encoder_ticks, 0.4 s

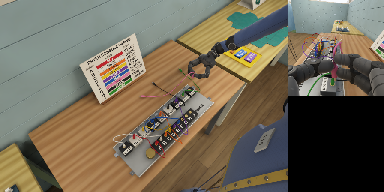R joints 82 94 -135 94 8 68 135, 455 -587 183, 29 93 -22, 96 -29 2, 2, tips 0 -16 159, 15 5 160, -15 12 161. Torso joints 894. Base. Camera 307 243 1031, 31 -52 -80, -87 -49 -2
2983,3114,507,3113,2145,2824,3587,2,0,-16,159,15,5,160,-15,12,161,894,0,0,2048

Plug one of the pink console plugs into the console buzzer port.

2994,3086,446,3088,2271,2839,3669,0,0,-10,156,15,2,158,-15,5,158,894,0,0,2048
